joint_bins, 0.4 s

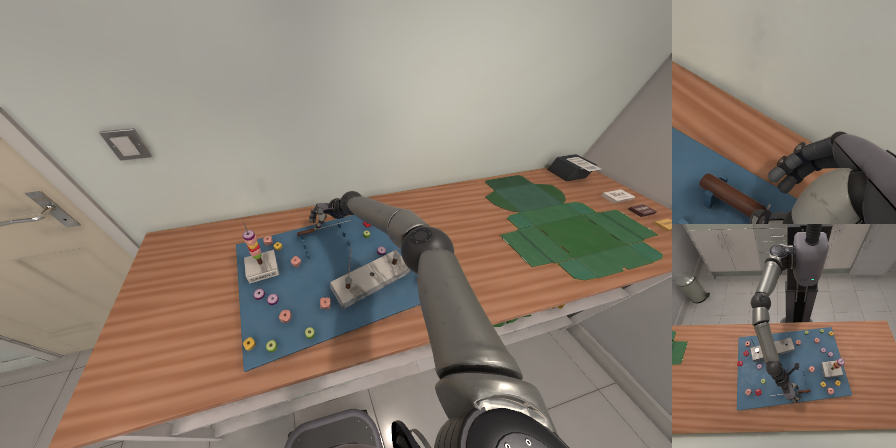R joints 87 22 63 43 -37 -29 -2, 696 -71 62, -5 50 -87, 99 11 0, 25, tips 13 20 105, 20 58 105, 5 59 105, -8 34 56. Torso joints 822. Base. Camera 130 -20 636, 68 -16 -72, -23 -97 0

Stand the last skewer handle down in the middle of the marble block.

117 120 133 118 131 129 118 81 128 128 128 128 128 128 128 128 128 128 128 128 128 128 128 128
